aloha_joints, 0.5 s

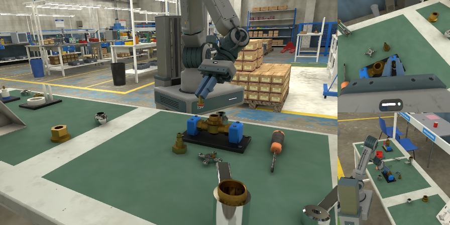R joints 61 19 51 138 -89 58 -39, 395 -250 132, 10 -74 -66, -99 -13 -1, 10. Torso joints 535. Base. Camera 964 -731 325, -80 51 -32, 54 84 -4
[1.065, 0.330, 0.889, 2.416, -1.561, 1.016, -0.676, 0.09, 0.535, 0.000, 0.000, 0.000]

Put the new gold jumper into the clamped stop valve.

[0.892, 0.428, 0.900, 2.331, -1.550, 1.137, -0.666, 0.00, 0.535, 0.000, 0.000, 0.000]
